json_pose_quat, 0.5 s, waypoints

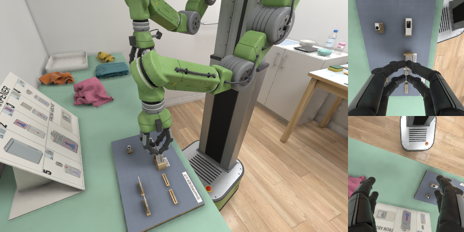R 353 -162 243, 0 0 -100, 0 100 0, 126, tips 18 -74 147, 18 74 147, -18 74 147, -18 -74 147. L 515 104 105, -1 0 -100, -93 37 1, 0, tips 18 6 146, 18 -6 146, -18 -5 146, -18 7 146. Base. Camera 746 422 512, -56 -58 -59, -73 69 1
{"right": {"position": [0.353, -0.162, 0.243], "rotation": [0.001, 0.000, -1.000, 0.000], "gripper": 0.126, "thumb": [0.018, -0.074, 0.147], "index": [0.018, 0.074, 0.147], "middle": [-0.018, 0.074, 0.147], "ring": [-0.018, -0.074, 0.147]}, "left": {"position": [0.515, 0.104, 0.105], "rotation": [0.003, 0.561, -0.828, -0.003], "gripper": 0.000, "thumb": [0.018, 0.006, 0.146], "index": [0.018, -0.006, 0.146], "middle": [-0.018, -0.005, 0.146], "ring": [-0.018, 0.007, 0.146]}, "base": [0.000, 0.000, 0.000]}

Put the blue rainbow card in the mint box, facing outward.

{"left": {"position": [0.514, 0.104, 0.099], "rotation": [0.002, 0.561, -0.828, -0.002], "thumb": [0.018, 0.001, 0.144], "index": [0.018, 0.001, 0.143], "middle": [-0.018, 0.003, 0.142], "ring": [-0.018, -0.001, 0.142]}, "base": [-0.001, 0.001, 0.000]}
